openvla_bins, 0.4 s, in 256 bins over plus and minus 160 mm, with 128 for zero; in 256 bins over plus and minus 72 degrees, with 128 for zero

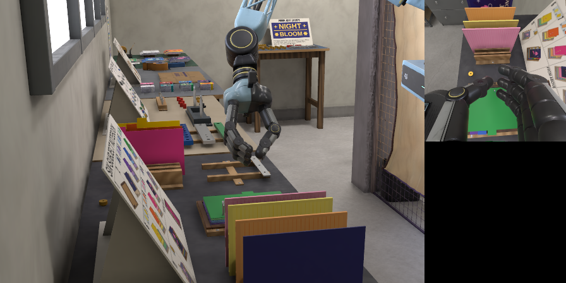R 92 20 1249, 7 90 -44, -100 5 -4, 7, tips 0 -16 176, 30 14 178, 0 14 178, -30 14 178. Camera 526, -2 -97 -26

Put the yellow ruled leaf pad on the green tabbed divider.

138 134 61 143 79 147 12 128 128 128 128 128 128 128 128 128 128 128 128
